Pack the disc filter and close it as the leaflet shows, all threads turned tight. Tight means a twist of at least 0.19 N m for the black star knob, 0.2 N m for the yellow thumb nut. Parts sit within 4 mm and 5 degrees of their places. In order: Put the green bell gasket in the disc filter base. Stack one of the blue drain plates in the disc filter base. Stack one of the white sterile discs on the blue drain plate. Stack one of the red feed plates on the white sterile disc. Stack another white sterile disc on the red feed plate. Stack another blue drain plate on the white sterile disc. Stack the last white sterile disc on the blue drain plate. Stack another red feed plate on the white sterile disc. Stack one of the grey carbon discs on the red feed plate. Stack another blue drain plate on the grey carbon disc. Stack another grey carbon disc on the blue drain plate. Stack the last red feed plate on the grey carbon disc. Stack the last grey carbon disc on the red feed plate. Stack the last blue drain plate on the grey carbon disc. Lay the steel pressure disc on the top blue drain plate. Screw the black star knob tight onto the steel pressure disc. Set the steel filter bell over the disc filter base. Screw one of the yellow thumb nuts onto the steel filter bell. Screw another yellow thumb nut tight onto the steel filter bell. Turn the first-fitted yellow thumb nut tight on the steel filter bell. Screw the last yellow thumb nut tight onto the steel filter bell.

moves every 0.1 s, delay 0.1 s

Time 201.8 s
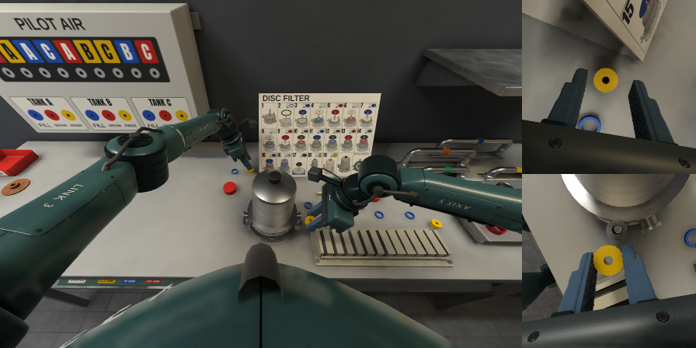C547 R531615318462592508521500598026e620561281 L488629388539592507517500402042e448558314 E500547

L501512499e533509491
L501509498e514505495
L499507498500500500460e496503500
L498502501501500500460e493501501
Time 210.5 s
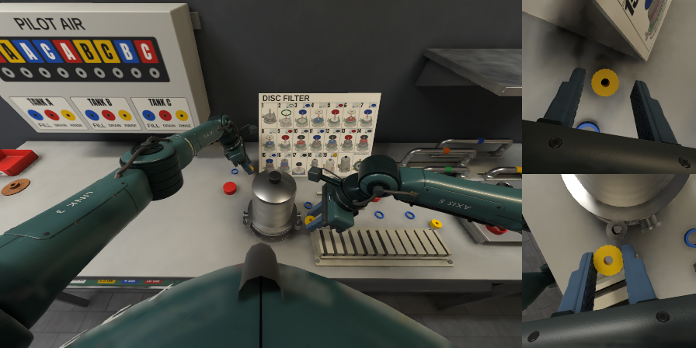C547 R531615318462592508521500598026e620561281 L488633387539592507518500402046e453562313 E500547

L500493502
L500487501
L500484500
L499486500
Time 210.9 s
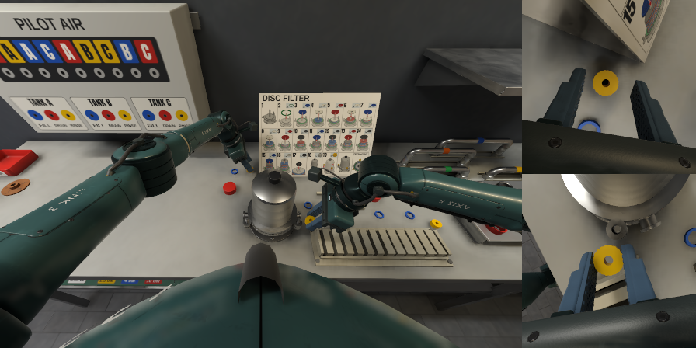C547 R531615318462592508521500598026e620561281 L488630388539592507518501402046e450560313 E500547

L500491500
L500495500
hold
hold
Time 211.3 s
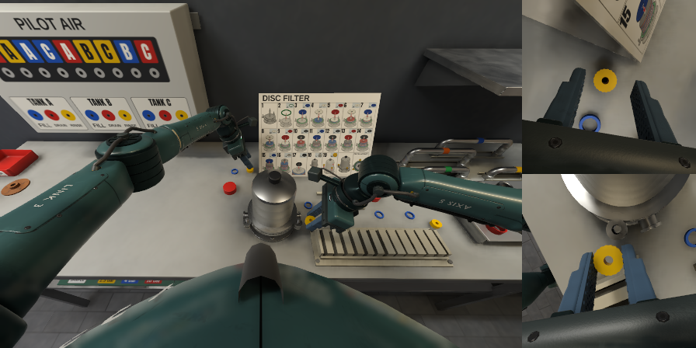C547 R531615318462592508521500598026e620561281 L488626388539592507518500402046e444558314 E500547

hold
L500503500500497500500
L500505500500494500500
L500509501500489500500
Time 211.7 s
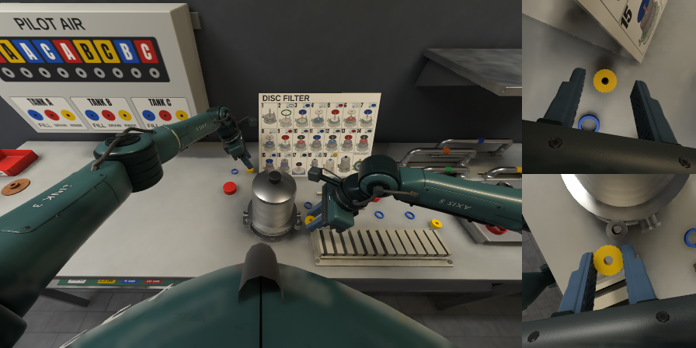C547 R531615318462592508521500598026e620561281 L488627388539592508521500402046e444558314 E500547

L500513502500485500496
L500517501500486500500
L500519501500491501500
L500518500
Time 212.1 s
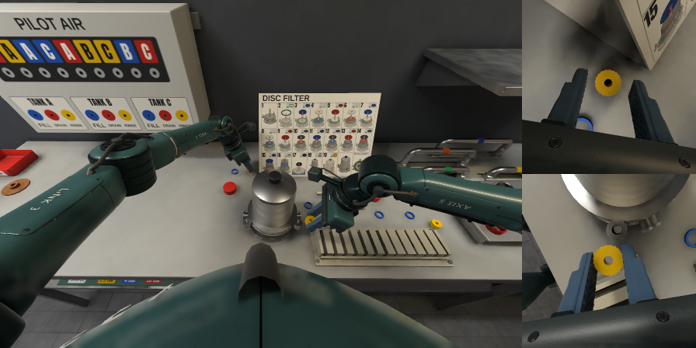C547 R531615318462592508521500598026e620561281 L488632388536592515537500407042e440560314 E500547

L501513500500499500460
L500507500500499500460
L500502500500500500466
hold
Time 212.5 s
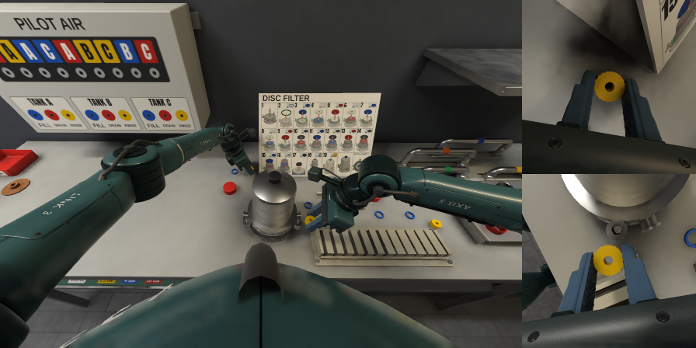C547 R531615318462592508521500598026e620561281 L488638388535592516541500409027e444563313 E500547

hold
hold
R497501502
R493502505
R489503509
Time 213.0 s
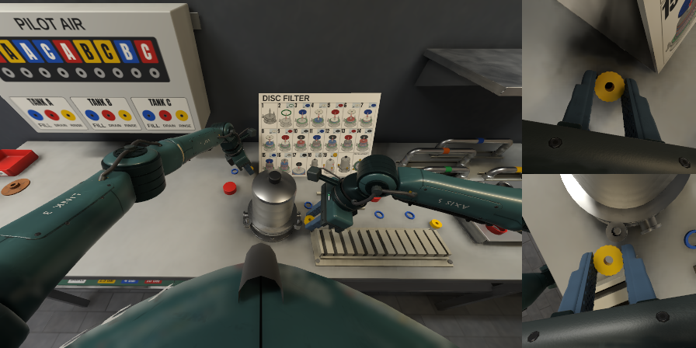C547 R530615318462592508521500598026e620561282 L488637388535592516540500408026e444563313 E500547

R486504512
R489506509
R494508505
R498511502
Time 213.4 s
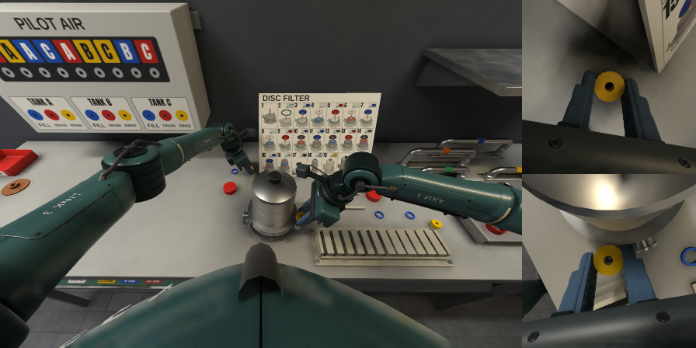C547 R526618322462592508521500598026e616563286 L488637388535592516540500408026e444563313 E500547

R499512501501501500500
R500509500500506500500
R500505500500512500500
R500504501500517500500
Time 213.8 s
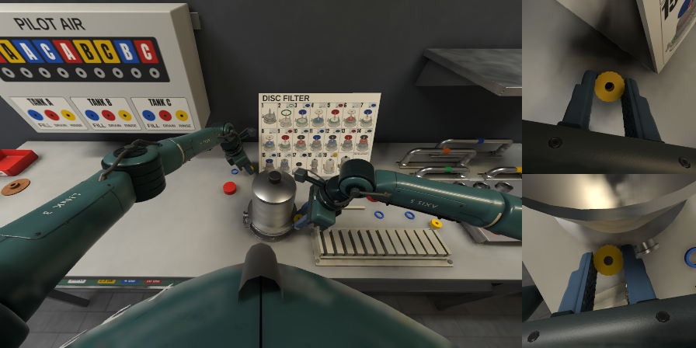C547 R525621322462592511526500596026e615566286 L488637388535592516540500408026e444563313 E500547

R500504501500518500500
R500504500500515500500
R500504500500510500500
R500504500500505500500
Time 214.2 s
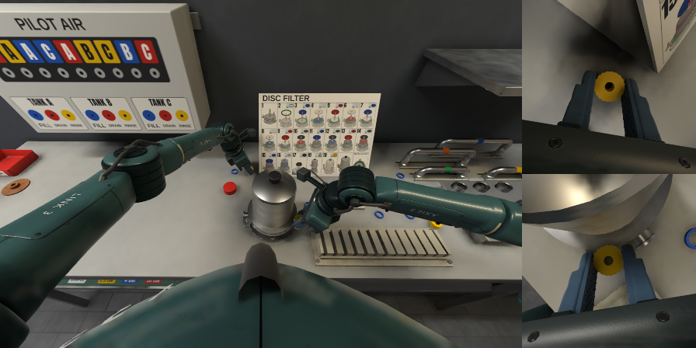C547 R525621323465592519547500588026e615567285 L488637388535592516540500408026e444563313 E500547

hold
hold
L500491500
L500481499
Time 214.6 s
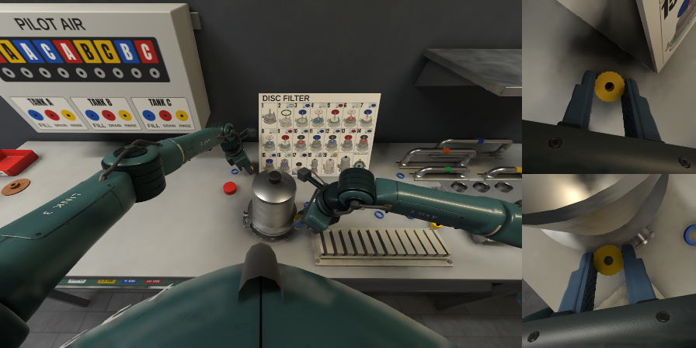C547 R525621323466592520550499587026e615568285 L488637388535592516540500408026e444563313 E500547

L499473492500498500500
L499471484500497500500
L498474474500495500500
L498480464499494499500
